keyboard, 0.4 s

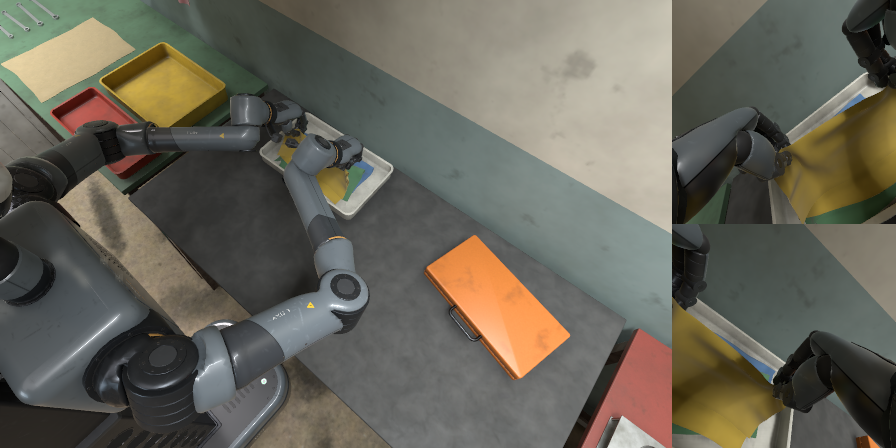R 29 852 661, 12 99 11, 65 -16 74, 0, tips 17 33 123, 23 46 123, 6 42 122, -14 43 57. L -113 853 771, 11 99 11, -66 16 -74, 0, tips 19 -47 119, 25 -61 125, 6 -54 123, -14 -43 56. Base. Camera 977, 0 88 48, 100 0 0

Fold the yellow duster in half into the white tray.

R> d14 f11 w17 i1 L> d14 f12 w17 i1 l1
